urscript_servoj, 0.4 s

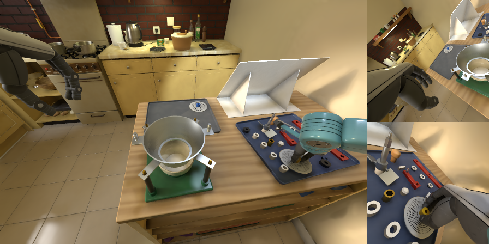R joints 121 66 -126 124 58 -95 129, 449 -400 888, 0 0 -100, 35 -94 0, 14, tips 15 32 124, 24 62 125, 7 60 125. L joints 133 67 -72 131 100 -97 59, 383 244 1163, 0 -1 -100, -99 14 0, 35, tips 15 -22 124, 24 -72 125, 6 -72 125. Torso joints 240. Base. Camera 179 2 1300, 74 2 -67, 3 -100 0
servoj([2.1121, 1.1601, -2.1912, 2.1653, 1.0041, -1.6508, 2.2454]) # right
rq_move(218) # right
set_thumb([0.015, 0.032, 0.124]) # right
set_index([0.024, 0.062, 0.125]) # right
set_middle([0.007, 0.060, 0.125]) # right
servoj([2.3224, 1.1674, -1.2508, 2.2799, 1.7482, -1.7000, 1.0228]) # left
rq_move(161) # left
set_thumb([0.015, -0.022, 0.124]) # left
set_index([0.024, -0.072, 0.125]) # left
set_middle([0.006, -0.072, 0.125]) # left
set_torso([0.240])
set_base([0.000, 0.000, 0.0000])

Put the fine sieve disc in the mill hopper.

servoj([2.2071, 1.0845, -2.0608, 2.2585, 1.1645, -1.7779, 2.2201]) # right
rq_move(255) # right
set_thumb([0.016, 0.044, 0.121]) # right
set_index([0.023, 0.054, 0.123]) # right
set_middle([0.006, 0.054, 0.123]) # right
set_middle([0.006, -0.073, 0.125]) # left
set_base([0.000, 0.000, 0.0001])
